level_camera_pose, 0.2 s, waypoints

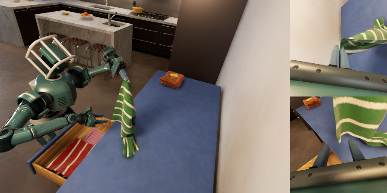R -195 781 827, 75 40 52, 57 0 -82, 50. L -60 498 867, 57 47 -67, -31 88 36, 2. Base. Camera 1761, 6 57 82, 100 -10 0
R451695457575540552557500418050 L485625467557547433469588536002 B500500500

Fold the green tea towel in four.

R454697458 L485624467557547433469588536004
